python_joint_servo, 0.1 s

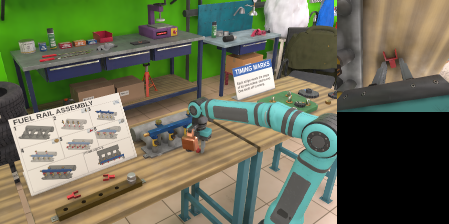R joints -3 -17 121 0 76 -107, 474 22 14, 0 0 -100, -94 -34 0, 33. Base. Camera -399 882 816, 71 -55 -44, -62 -78 -2
arm.servo_j([-0.053, -0.297, 2.116, 0.002, 1.319, -1.865])
arm.gripper.move(0.033)
base.move(0.000, 0.000, 0.000)

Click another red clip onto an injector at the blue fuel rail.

arm.servo_j([-0.052, -0.296, 2.115, 0.002, 1.320, -1.865])
arm.gripper.move(0.000)
